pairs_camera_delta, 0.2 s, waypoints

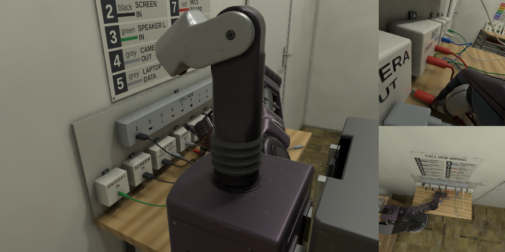R 56 106 1136, -29 73 62, 66 -32 68, 0, tips 14 32 105, 14 45 106, 6 37 59, -8 34 53, -18 33 48. Base. Camera 1422, -5 -92 -40

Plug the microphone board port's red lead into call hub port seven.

position x=+4 y=+1 z=-3 rotation rx=+0.0 ry=+0.0 rz=-0.1 thumb thumb_x=+3 thumb_y=+31 thumb_z=-16 index index_x=+7 index_y=-30 index_z=-18 middle middle_x=+0 middle_y=+0 middle_z=-2 ring ring_x=+0 ring_y=+0 ring_z=-1 little little_x=+1 little_y=+1 little_z=-2 | base forward=+0 left=+0 turn_left=+0.0
